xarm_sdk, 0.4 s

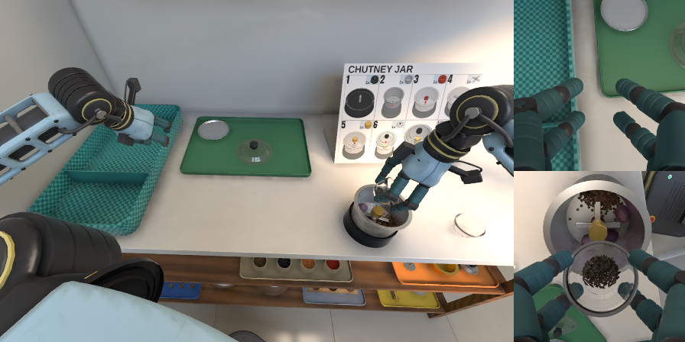R 522 -39 147, -4 21 -98, -98 -18 0, 49, tips 18 -31 131, 19 34 131, -19 27 130, -19 -25 130. L 363 504 175, 52 24 -82, 42 -91 0, 29, tips 19 22 131, 19 -23 131, -19 -22 131, -19 22 131. Base. Head 32 48. Camera 119 44 544, 56 36 -74, 54 -84 0
right.set_servo_cartesian([522.0, -39.0, 147.3, 179.7, 12.2, -79.4])
right.set_gripper_position(371)
right.move_thumb(18.4, -31.1, 130.6)
right.move_index(18.6, 33.9, 130.8)
right.move_middle(-18.6, 27.1, 130.2)
right.move_ring(-18.6, -24.9, 130.3)
left.set_servo_cartesian([362.9, 503.6, 174.8, 179.8, -35.1, 24.9])
left.set_gripper_position(219)
left.move_thumb(18.5, 22.4, 131.2)
left.move_index(18.6, -22.6, 131.3)
left.move_middle(-18.6, -22.3, 131.3)
left.move_ring(-18.6, 22.3, 130.9)
base.move(0.0, 0.0, 0.0)
head.move(32.4, 48.0)

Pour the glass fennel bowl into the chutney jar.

right.set_servo_cartesian([524.2, -49.8, 137.9, 179.9, 35.7, -79.6])
right.set_gripper_position(259)
right.move_thumb(18.3, -16.0, 127.6)
right.move_index(18.6, 10.1, 124.9)
right.move_middle(-18.6, 14.0, 127.1)
right.move_ring(-18.6, -13.8, 127.7)
left.set_servo_cartesian([362.8, 503.8, 174.6, 179.9, -35.1, 24.9])
left.set_gripper_position(218)
left.move_index(18.6, -22.5, 131.3)
left.move_middle(-18.6, -22.6, 131.4)
left.move_ring(-18.6, 21.6, 131.2)
head.move(32.3, 47.9)
